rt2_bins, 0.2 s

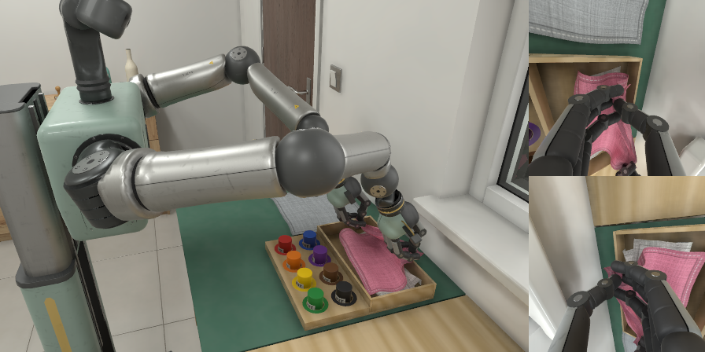R 709 -225 110, 47 0 -88, -88 0 -47, 0, tips 0 -2 143, 23 1 144, 0 14 149, -23 0 143. L 668 -40 89, 48 -1 -88, 88 -1 48, 0, tips 0 4 142, 23 0 143, 0 -13 148, -23 1 143. Base. Camera 175 -890 721, 23 86 -46, 96 -27 -2

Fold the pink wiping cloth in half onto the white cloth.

0 129 127 124 128 128 128 255 128 128 128 128 128 128 128 128 128 128 128 128 128 128 127 128 128 128 255 128 128 128 128 128 128 128 128 128 128 128 128 128 128 128
